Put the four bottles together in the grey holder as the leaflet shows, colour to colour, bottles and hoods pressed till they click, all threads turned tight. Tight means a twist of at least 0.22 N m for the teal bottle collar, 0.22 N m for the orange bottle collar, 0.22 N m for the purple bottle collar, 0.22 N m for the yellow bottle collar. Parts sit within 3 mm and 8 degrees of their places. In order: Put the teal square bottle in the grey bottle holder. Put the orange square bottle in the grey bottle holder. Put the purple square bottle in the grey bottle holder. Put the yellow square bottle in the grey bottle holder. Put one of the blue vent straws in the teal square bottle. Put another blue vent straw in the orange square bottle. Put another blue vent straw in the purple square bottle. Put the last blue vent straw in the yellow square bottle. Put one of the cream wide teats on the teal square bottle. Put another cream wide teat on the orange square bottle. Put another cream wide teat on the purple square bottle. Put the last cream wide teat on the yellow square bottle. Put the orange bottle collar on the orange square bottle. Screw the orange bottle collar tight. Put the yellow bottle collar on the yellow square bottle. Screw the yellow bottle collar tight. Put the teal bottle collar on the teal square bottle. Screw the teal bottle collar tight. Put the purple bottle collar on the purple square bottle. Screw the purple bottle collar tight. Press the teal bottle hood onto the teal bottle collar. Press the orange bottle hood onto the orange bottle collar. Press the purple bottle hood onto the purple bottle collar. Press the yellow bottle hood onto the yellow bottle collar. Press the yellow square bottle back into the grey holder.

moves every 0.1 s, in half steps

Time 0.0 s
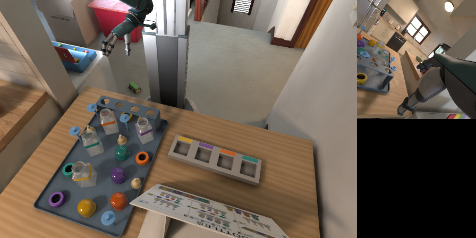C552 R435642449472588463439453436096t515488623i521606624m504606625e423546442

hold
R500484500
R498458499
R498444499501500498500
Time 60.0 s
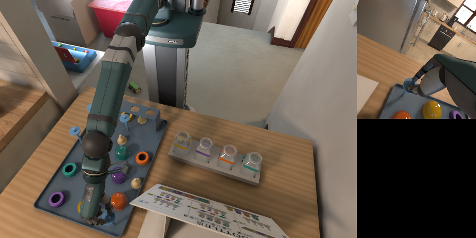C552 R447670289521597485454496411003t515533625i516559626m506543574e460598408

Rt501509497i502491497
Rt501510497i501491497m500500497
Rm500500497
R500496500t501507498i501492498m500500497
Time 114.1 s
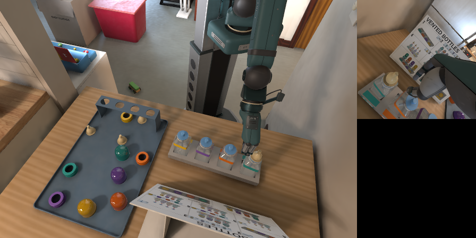C552 R554652339505600499479500402012t515528624i515566626m507544574e563534426

R392512512499520502500
R388512514499520502500
R388512514499520502500
R388514514499520502500
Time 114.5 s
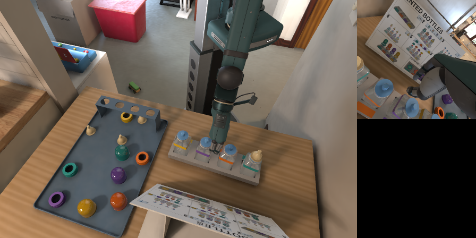C552 R531655341504600498464500407012t515528624i515566626m506544574e554536425

R386512516500520503500
R386512516500520503500
R386512516499520502500
R387514519500518503500
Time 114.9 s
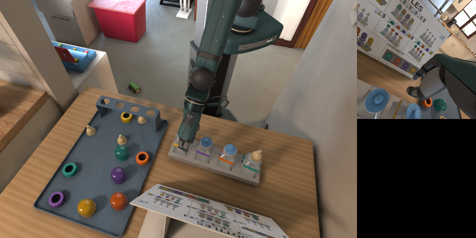C552 R506658344503600497450499413012t515528624i515566626m506544574e544540425

R387514521500518503500
R390512525499518502500
R390512528499518502500
R391512531500518503500
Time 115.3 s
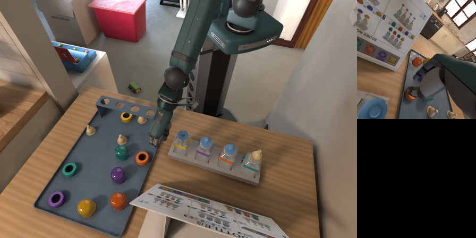C552 R483661349502600497439499421012t515528624i515566626m506544574e534545425

R391514534500516503500
R394514536500516503500
R395514539499516502500
R395514542499516502500
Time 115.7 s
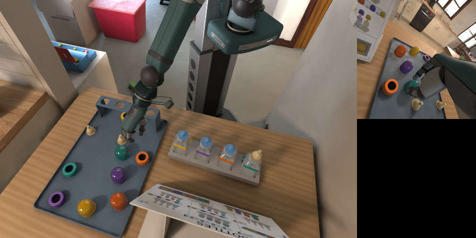C552 R460664357500600498429499429012t515528624i515566626m506544574e523551427

R396514544499516502500
R399514547500516503500
R400512549500516503500
R401514551500516503500
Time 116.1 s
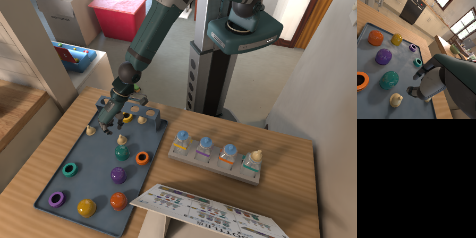C552 R438667367499600498421498438012t515528624i515566626m506544574e513558431

R400514549500514503500
R400514549500514503500
R401514551499514502500
R408518548499514502500
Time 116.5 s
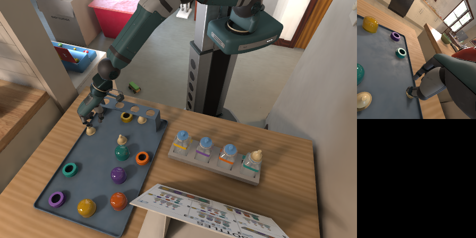C552 R416670377498600498415498447012t515528624i515566626m506544574e503569435

R417522542500512503500
R441528529
R469532517500504503500
R487520508
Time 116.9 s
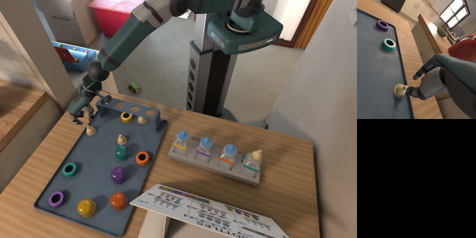C552 R405677383498600499413497452012t515528624i515566626m506544574e497581438

R496506502
hold
hold
R502526501
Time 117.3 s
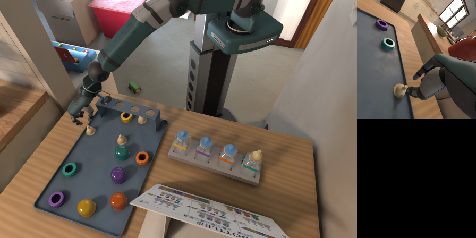C552 R405677383497600498413497452012t515528624i515566626m506544574e497582438

R502548504
R500546503
R500532500t500503501i500494500
R500518500
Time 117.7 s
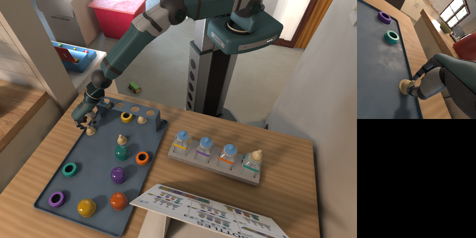C552 R405687383497600499413497452009t515529624i515563626m506544574e496589438

R500506500t500504500i501493499
Rt500506500i501493500
hold
Rt500505500i501495500
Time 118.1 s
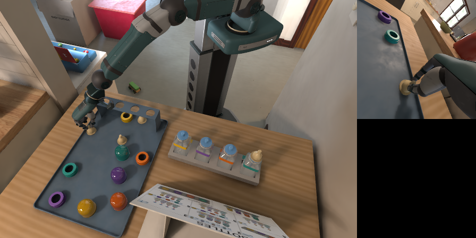C552 R405687383497600499413497452002t515534625i516557626m506544574e496589438

Rt500502499i500496499
Rt500506498i501493497m500500499
Rt501510497i502489496m500500497
R501496498t501511496
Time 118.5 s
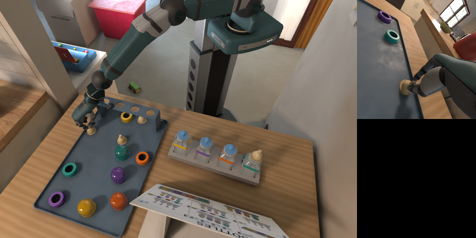C552 R405687383497600498413497452000t515535624i517555626m506544572e496589438

R508476496t501512496i502489496m500500497
R520452492500498500500m500500497
R544444479500494500500t501510497m500500497
R568448465500490500500m500500497
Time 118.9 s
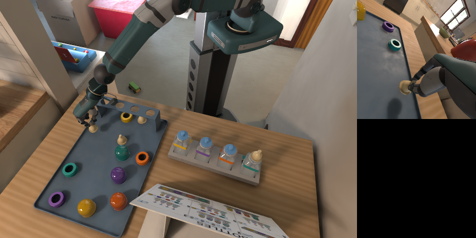C552 R412677380497600498414496449000t515536624i517554626m507544569e499579437

R584458456500488500500
R593466455501486498500m500500497
R595470454501484498500
R595472452501484498500m500500497
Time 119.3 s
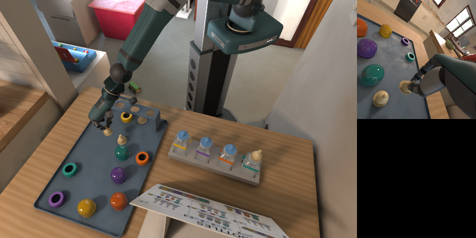C552 R432670370497600498420496440000t515536624i517554625m507544566e508564433

R598472451501484498500
R598472454501484498500
R599470457501484498500m500501498
R602472459501484498500
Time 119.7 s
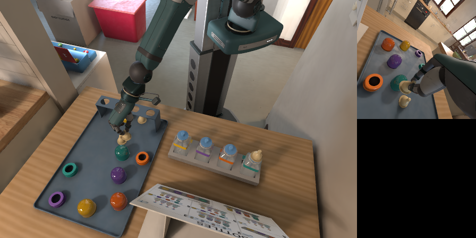C552 R453663361497600498428497430000t515536624i517554625m507545563e518553430

R602472462500484500500
R603472464500484500500
R603472467501484498500
R605472471501482498500
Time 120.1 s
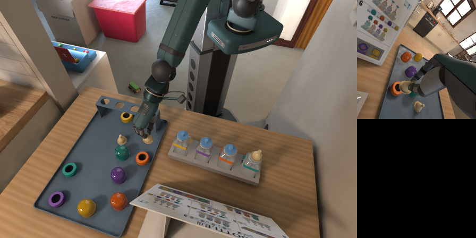C552 R475657354497600497438496422000t515536624i517554625m507545563e529544429

R606474474501482498500
R606474477501482498500
R609474481501482498500
R609474483498482499500
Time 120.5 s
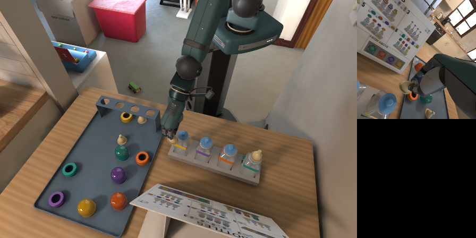C552 R498652350498600497450497414000t515536624i517554625m507545563e540537430

R609474483498482499500t502510497
R610474486501480498500
R610474486501480498500
R608476488501480498500
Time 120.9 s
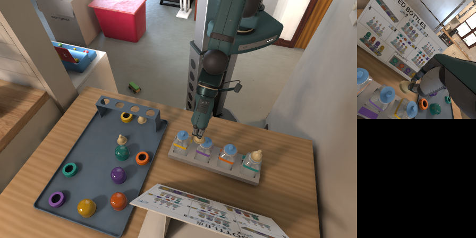C552 R521646348499600497463497407000t516536624i517554625m507545563e551531433

R611478487501478498500
R610482486500478500500
R596498489500482500500
R579516492501486498500
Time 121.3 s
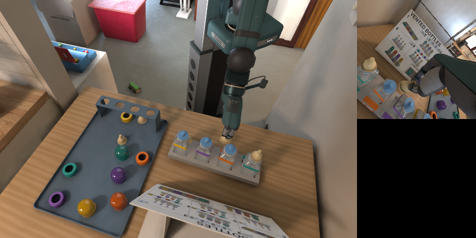C552 R542644346499600497477497403000t516536624i517554625m507545563e559528435

R553532493501490498500
R528536495
R511524498
R506508499
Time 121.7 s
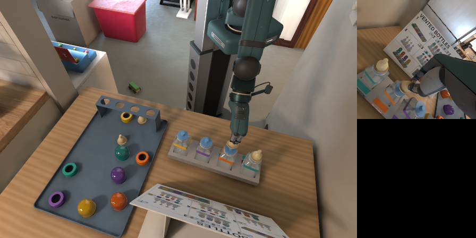C552 R547650345500600497481497402000t516536624i517554625m507545563e561530431

hold
hold
R498508499494500501500
R496518499489500502500
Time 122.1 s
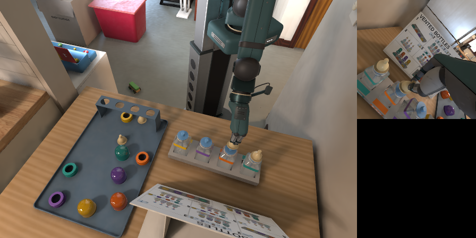C552 R548651345499600494481494402000t516536624i517554625m507545563e561531430

R497526500
R500530500t502508498i501493498
R500520500t500503499i500498499
Rt500499500i500501500
